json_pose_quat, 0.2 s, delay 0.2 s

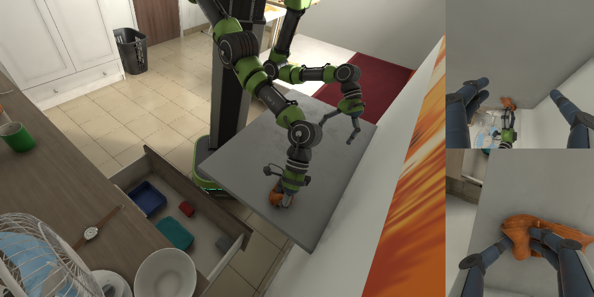R 706 124 875, -5 2 -100, -97 24 6, 25, tips 0 -20 145, 12 23 146, -12 23 146. L 441 378 921, 47 -36 -81, 63 78 2, 100, tips 0 59 145, 12 -58 146, -12 -58 147. Base. Camera 1072 -115 1487, -68 6 -73, 1 100 7
{"right": {"position": [0.706, 0.124, 0.875], "rotation": [0.015, 0.615, -0.788, -0.024], "gripper": 0.025, "thumb": [0.000, -0.020, 0.145], "index": [0.012, 0.023, 0.146], "middle": [-0.012, 0.023, 0.146]}, "left": {"position": [0.441, 0.378, 0.921], "rotation": [0.295, 0.320, 0.895, -0.097], "gripper": 0.100, "thumb": [0.000, 0.059, 0.145], "index": [0.012, -0.058, 0.146], "middle": [-0.012, -0.058, 0.147]}, "base": [0.000, 0.000, 0.000]}

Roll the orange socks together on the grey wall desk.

{"right": {"position": [0.706, 0.123, 0.873], "rotation": [0.015, 0.614, -0.789, -0.022], "gripper": 0.012, "thumb": [0.000, -0.012, 0.146], "index": [0.012, 0.016, 0.146], "middle": [-0.012, 0.016, 0.146]}, "left": {"position": [0.442, 0.378, 0.921], "middle": [-0.012, -0.058, 0.146]}}
